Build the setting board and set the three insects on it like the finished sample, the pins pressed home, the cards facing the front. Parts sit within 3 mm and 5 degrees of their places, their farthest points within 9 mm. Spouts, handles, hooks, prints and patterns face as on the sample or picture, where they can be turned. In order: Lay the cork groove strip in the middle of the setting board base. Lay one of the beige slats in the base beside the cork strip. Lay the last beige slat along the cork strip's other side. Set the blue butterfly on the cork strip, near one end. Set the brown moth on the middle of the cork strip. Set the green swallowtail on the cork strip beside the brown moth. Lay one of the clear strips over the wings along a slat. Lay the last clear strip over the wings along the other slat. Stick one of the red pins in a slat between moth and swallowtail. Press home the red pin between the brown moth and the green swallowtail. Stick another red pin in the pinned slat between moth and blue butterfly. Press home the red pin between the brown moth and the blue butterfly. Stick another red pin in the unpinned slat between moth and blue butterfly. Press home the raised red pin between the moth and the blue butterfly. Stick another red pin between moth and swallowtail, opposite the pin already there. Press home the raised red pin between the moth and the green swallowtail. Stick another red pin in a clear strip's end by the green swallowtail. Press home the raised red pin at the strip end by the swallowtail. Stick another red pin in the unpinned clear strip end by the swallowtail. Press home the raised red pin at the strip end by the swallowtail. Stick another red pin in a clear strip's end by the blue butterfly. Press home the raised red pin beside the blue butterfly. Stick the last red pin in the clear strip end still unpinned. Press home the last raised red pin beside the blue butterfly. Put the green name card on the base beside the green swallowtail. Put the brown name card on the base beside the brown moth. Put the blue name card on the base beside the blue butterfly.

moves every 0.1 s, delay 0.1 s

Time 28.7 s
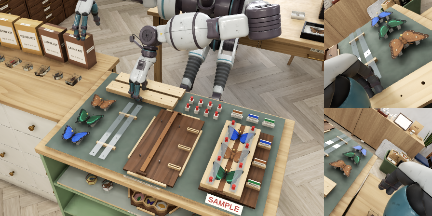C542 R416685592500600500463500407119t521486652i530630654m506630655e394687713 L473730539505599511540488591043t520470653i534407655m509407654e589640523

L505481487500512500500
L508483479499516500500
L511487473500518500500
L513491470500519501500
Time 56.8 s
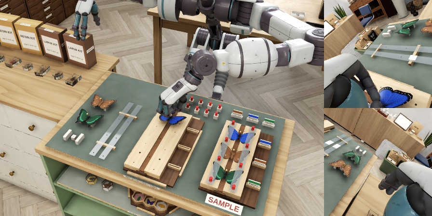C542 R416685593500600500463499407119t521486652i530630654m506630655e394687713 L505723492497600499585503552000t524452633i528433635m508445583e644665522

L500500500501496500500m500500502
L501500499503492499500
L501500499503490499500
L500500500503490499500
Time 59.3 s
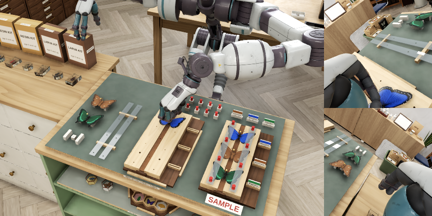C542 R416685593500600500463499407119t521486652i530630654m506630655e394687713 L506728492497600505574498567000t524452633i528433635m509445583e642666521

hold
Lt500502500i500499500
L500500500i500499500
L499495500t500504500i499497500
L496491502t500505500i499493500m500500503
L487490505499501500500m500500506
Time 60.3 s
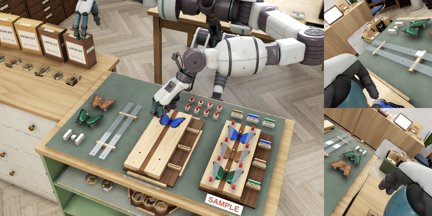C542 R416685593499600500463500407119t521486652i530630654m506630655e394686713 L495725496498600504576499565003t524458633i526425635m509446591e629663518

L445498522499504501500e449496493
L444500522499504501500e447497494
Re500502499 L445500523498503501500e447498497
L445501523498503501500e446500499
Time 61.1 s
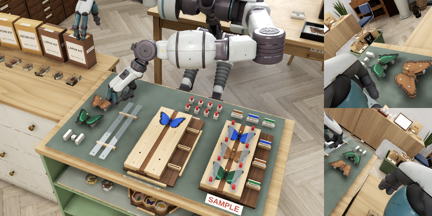C542 R416685593499600500463500407119t521486652i530630654m506630655e394687713 L450725515497600501582501557003t524458633i526425636m509446593e586661518

L456504518498503501500e458504508
L467507514498503501500e468504507
L477509510
L489510504
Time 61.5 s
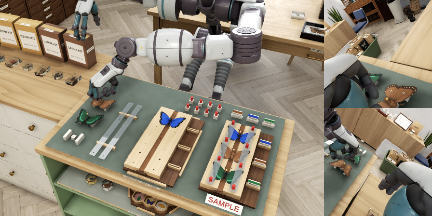C542 R416685593500600500463500407119t521486652i530630654m506630655e394687713 L433727522497600499585503553003t524458633i526425636m509446593e571663521

L497512501500501501500
L500507499
hold
hold
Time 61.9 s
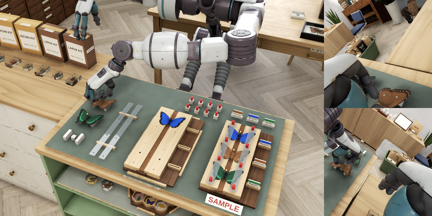C542 R416685592500600500463500407119t521486652i530630654m506630655e394687713 L431731523496600499585504552003t524458633i526425636m509446593e571665521

hold
Lt500499501i500502500
Lt501495501i501505500
Li501505500
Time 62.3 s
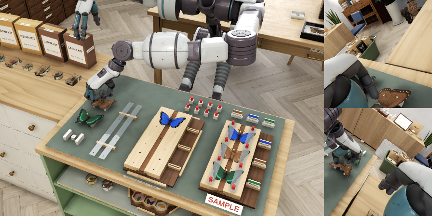C542 R416685593500600500463499407119t521486652i530630654m506630655e394687713 L431731523496600499585504552001t524457633i527426636m509446593e571665521

Li501505500
Lt500496500i501505500
Lt499501500i500505500
Lt500500499i500501499
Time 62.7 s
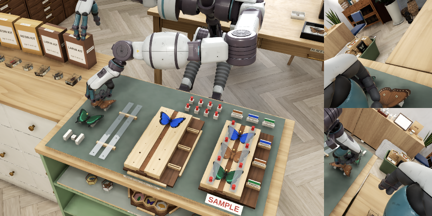C542 R416685593500600500463499407119t521486652i530630654m506630655e394687713 L431730523496600499585504552000t524453634i528432636m509446593e571665521

L500501500t500498498i500501498m500500496
L500499500t500499499i500499499
L500493500t500497499i500502499
L500485500i500501500m500500496
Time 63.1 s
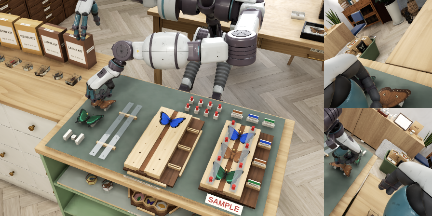C542 R416685592500600500463500407119t521486652i530630654m506630655e394687713 L431730523496600499585504552000t524453633i528433634m509446589e571665521

L503482497
L508483493i500501500m500500497e507487500
L517486486m500500498
L525488479t500498499i500502499m500500497
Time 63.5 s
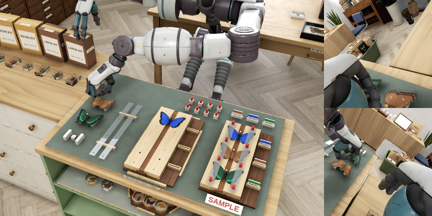C542 R416685593500600500463499407119t521486652i530630654m506630655e394687713 L434723520496600499585504552000t524452633i528434635m509446585e574661520

L534490472t500497499i500502499m500500497
L540494467i500503499m500500497e540501492
L543496464t500499500i500501500m500499498e542501493
L543498464m500499500e543502495
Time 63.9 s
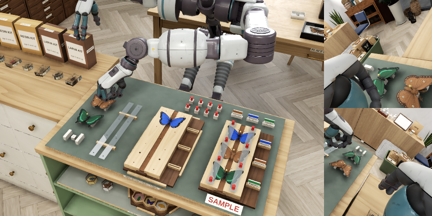C542 R416685592500600499463499407119t521486652i530630654m506630655e394688712 L450720507496600499585504552000t524451632i528434635m509445582e590661517

L543499464m500500502e541504496
L543499464e540502498
L544502465m500501502
L543500464m500500502
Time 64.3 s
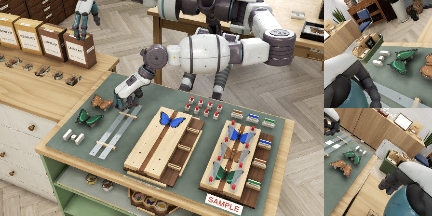C542 R416685593500600499463499407119t521486652i530630654m506630655e394687713 L467719492496600499585504552000t524451633i528434635m509445584e607663516

L543501464500499499500e536508501
L543501464e533506502
L541501467e531504503
L538503469e527505503
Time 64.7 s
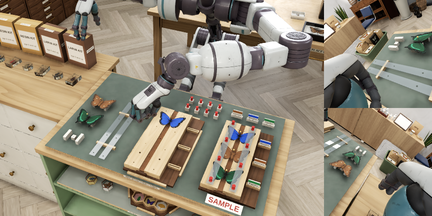C542 R416685593500600500463499407119t521486652i530630654m506630655e394687713 L485720478497600499585504553000t524451633i528434635m509445585e622666516

L531502474e522505503
L523504481e515506502
L513506489e508504501
L506506494
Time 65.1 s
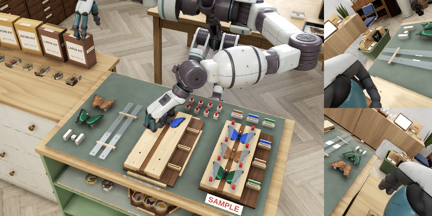C542 R416685593500600500463499407119t521486652i530630654m506630655e394687713 L495721469497600499585504553000t524451633i528434635m509445585e629668517

L502505498
hold
L500500501
hold
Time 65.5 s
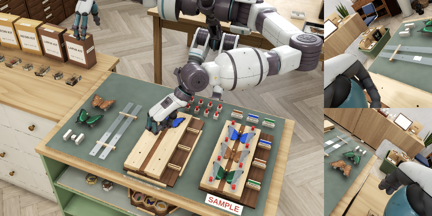C542 R416685593500600500463499407119t521486652i530630654m506630655e394687713 L495723469497600499585503553000t524451633i528434635m509445585e629668517

hold
hold
L499495500i500500499m500500501
L497491502t500503500i499496500m500500503
L490490508t500506500i499492500m500502505
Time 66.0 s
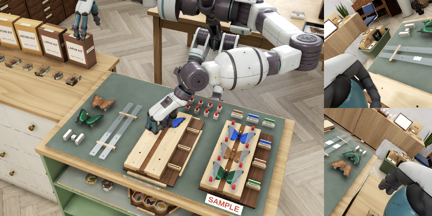C542 R416685592500600500463500407119t521486652i530630654m506630655e394687713 L495721469497600498585504553000t524452633i528433635m509445586e629668517

L482494515t500507501i499492501m500501505
L472496523m500501504e482493498
L465498529t500503500m500499503e474492497
L459498534e468491497
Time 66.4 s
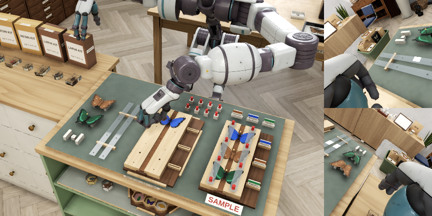C542 R416685592499600500463500407119t521486652i530630654m506630655e394687713 L485719478497600499585504553002t524458633i527425635m509447592e622665516

L457500537e464494497
L455499537e464491499
L456500537e463491500
L456499537e459492501
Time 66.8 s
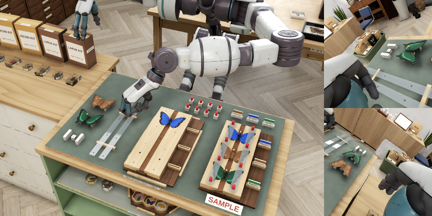C542 R416685592499600500463500407119t521486652i530630654m506630655e394686713 L467718493497600499585504553003t524459633i527425635m509446593e606662516

L456502537e459496502
L455501537e458495504
L456502537e457498505
L458504535e460499506
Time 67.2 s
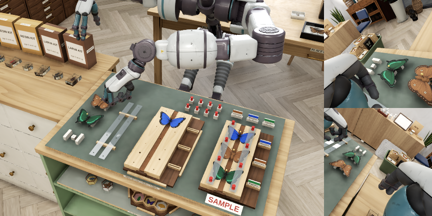C542 R416685592499600500463500407119t521486652i530630654m506630655e394687713 L449719508497600499585503553003t524459633i527425635m509446593e589660517

L461507532500501501500e460500507
L467510528
L474514523
L482517516
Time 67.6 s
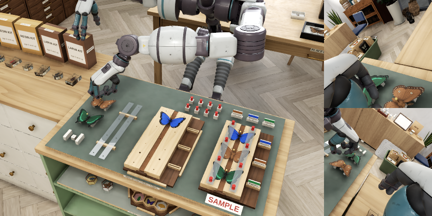C542 R416685593500600500463500407119t521486652i530630654m506630655e394687713 L435723520497600499585503552003t524459633i527425635m509446593e575661520

L487519510500500500500
L493518505
L498515502e497505500
L500508500
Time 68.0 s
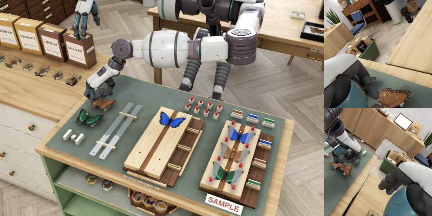C542 R416685593500600500463500407119t521486652i530630654m506630655e394687713 L432730523497600499585503552003t524459633i527425635m509446593e570665521

hold
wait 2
Lt500497500i500502500
Lt500494500i500505500
hold
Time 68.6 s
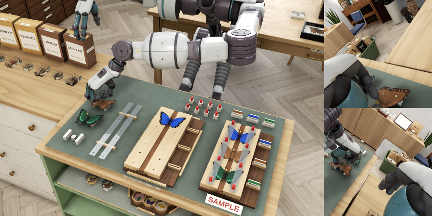C542 R416685593500600500463499407119t521486652i530630654m506630655e394687713 L432731523497600499585503552001t524458633i527426636m509446593e570665521

Li501505500
Lt500497500i501505500
Lt500497500i501505500
Lt500501500i500501499
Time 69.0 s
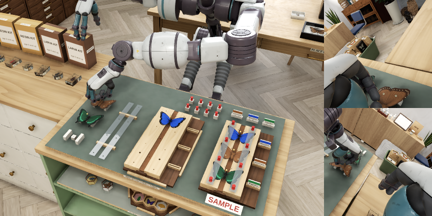C542 R416685593500600500463499407119t521486652i530630654m506630655e394687713 L432731523497600499585503552000t524453633i528432636m509446593e570665521

Lt501499499i500502498m500500498
Lt501498498m500501496
Lt501496498i501503498
Lm500500496
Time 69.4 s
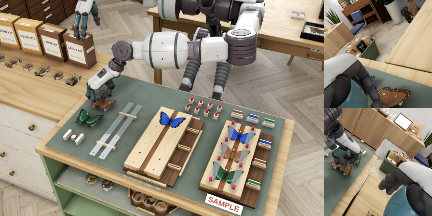C542 R416685593500600500463499407119t521486652i530630654m506630655e394687713 L432731523497600499585503552000t524453633i527432635m509446590e570665521

Li500503499m500500496
Lm500500496
L500499500m500500496
L500493500
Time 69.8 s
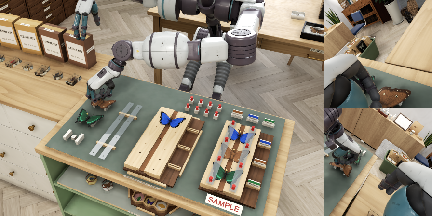C542 R416685593500600500463499407119t521486652i530630654m506630655e394687713 L432731523497600499585503552000t524453633i528433635m509446585e571665521

L501486500
L503482497m500499498
L508482494m500499498
L516485486t500498500i500501500e517491497
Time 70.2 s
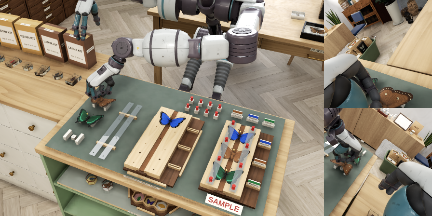C542 R416685593500600500463499407119t521486652i530630654m506630655e394687713 L432725523497600499585504552000t524452633i528433635m509446583e572662521

L525488479m500500501e525492495
L534491472m500500502e535495493
L540493468500499500500i500502499m500500503
L543496464
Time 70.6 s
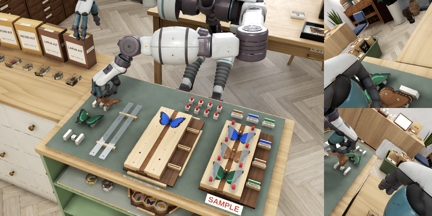C542 R416685593500600499463499407119t521486652i530630654m506630655e394687713 L443721513497600498585504552000t524452633i527433636m509445583e586660518

L544499464e543505494
L544500464e542503496
L543499464e541502498
L543500465501499499500e539505499
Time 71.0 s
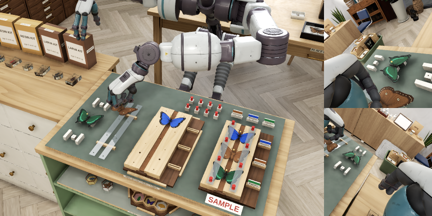C542 R416685592500600499463499407119t521486652i530630654m506630655e394687713 L461720498496600498585504553000t524452633i527433635m509445585e603662516

L543500464e537506500
L544501464e537508501
L543501464e535507502
L541501466e533507503
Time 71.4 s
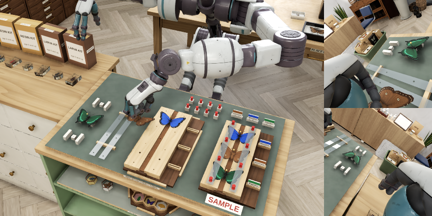C542 R416685593500600499463499407119t521486652i530630654m506630655e394687713 L479720483497600499584503554000t524452633i527433635m509445585e619665516

L538503469e528507503
L531503474e522505503
L523503481e517503503
L513505489
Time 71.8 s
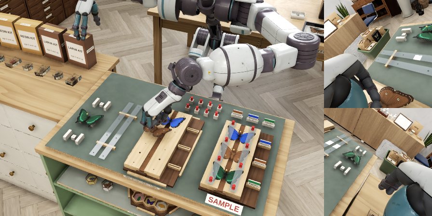C542 R416685592500600500463499407119t521486652i530630654m506630655e394687713 L493721471497600499584503554000t524452633i527433635m509445585e628667517

L507507494
hold
L500502500
hold
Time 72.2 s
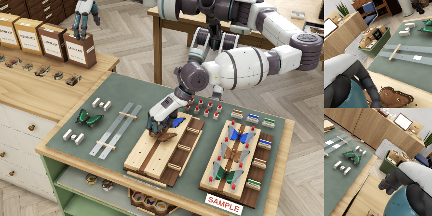C542 R416685593500600500463500407119t521486652i530630654m506630655e394687713 L496723469497600499584503554000t524452633i527433635m509445585e629668517

Lt500497498m500500499
L500500500500499500500
L500500499501494500500
L500500499502489499500
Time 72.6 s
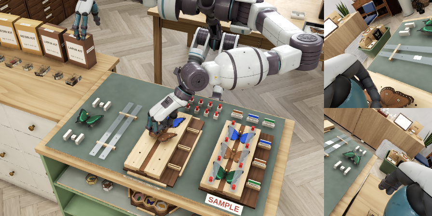C542 R416685593500600500463499407119t521486652i530630654m506630655e394687713 L496723469497600499584503555000t524452633i527433635m509445584e629668517

L500499500502487499500
L500499500502487498500
L501500500502488498500
L500501500502490499500t501497499e494492500
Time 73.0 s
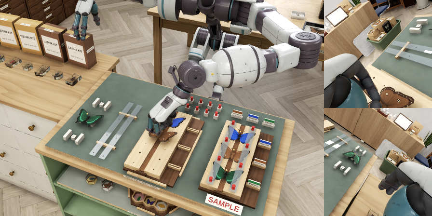C542 R416685593500600500463499407119t521486652i530630654m506630655e394687713 L496723469499600502573499569000t524452633i527433635m509445584e627665517

L500503500m500500499
L500504501
L500505501
L500505500t501497498
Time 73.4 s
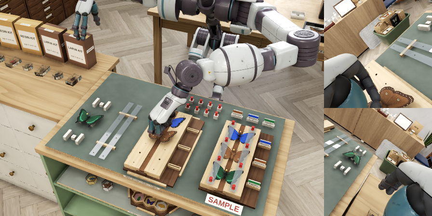C542 R416685593500600500463499407119t521486652i530630654m506630655e394687713 L496724469499600503568498573000t524452633i527433636m509445583e626665517

L499504500
L499504500
L500505500
L500506500
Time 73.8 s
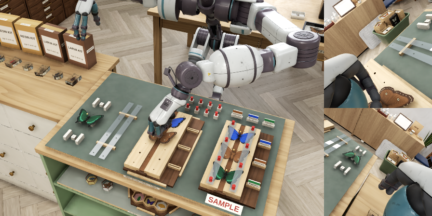C542 R416685593500600500463499407119t521486652i530630654m506630655e394687713 L496726469499600503568498573000t524452633i528433635m509445583e626666517

L500507500i500503499m500500499
L500508500
L500508500t501496498m500500498
L501508500m500499498
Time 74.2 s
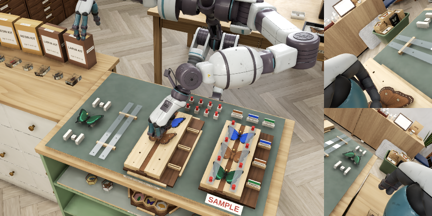C542 R416685593500600500463499407119t521486652i530630654m506630655e394687713 L496728469499600503568498573000t524452633i528433635m509445582e626667517

Lm500499498
L500505500m500499498
hold
hold
L500503500t500498499i500502499
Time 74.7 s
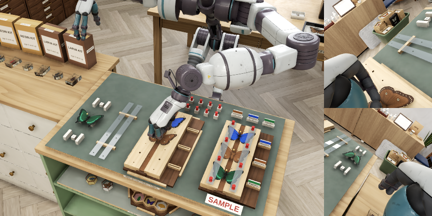C542 R416685593500600500463499407119t521486652i530630654m506630655e394687713 L496728469499600503568498573000t524452632i528433635m509444579e626667517

L500501500t500499500i500501500m500500501
L500500500t500501500i500499500
Lt500501500
Lt500502500i500498500
L500500500i500498500
L499496501t500505500i499494500
L496491502t500505500i499493500m500501506
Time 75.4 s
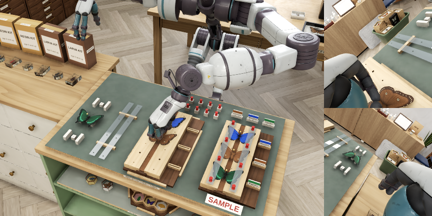C542 R416685593500600500463499407119t521486652i530630654m506630655e394687713 L496728469499600503568498573000t524454633i528431635m509444580e626667517

L487490505500502500500m500500507e489494499
L476494509500504500500m500500507e482495498
L463497514499505501500m500500507e472495497
L454499517499505501500m500501506
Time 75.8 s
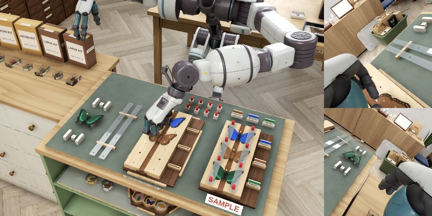C542 R416685593499600500463499407119t521486652i530630654m506630655e394687713 L489725472499600503571498571004t524459633i527425635m509444587e619665516

L448498519499505501500
L445500521499505500500e452500498
L444499522498505501500e450497500
L444499522498505501500e451499502
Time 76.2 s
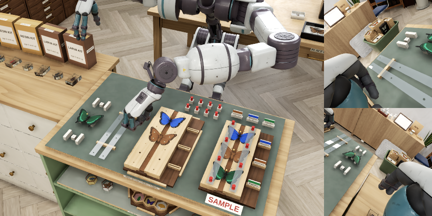C542 R416685592499600500463500407119t521486652i530630654m506630655e394687713 L468725480499600502575499566004t524459633i527424635m509445592e600664516

L445500522499505501500e451501504
L444501522499505501500e449503506
L444501522498505501500e450501509
L445503522498505501500e450505510
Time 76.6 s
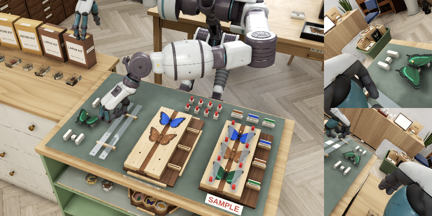C542 R416685593499600500463500407119t521486652i530630654m506630655e394687713 L445725490498600501580501560004t524459633i527424635m509445592e579665518

L449503519498505502500e455505511
L456508517499505501500e461509511
L467505512498504501500
L479511510499503501500
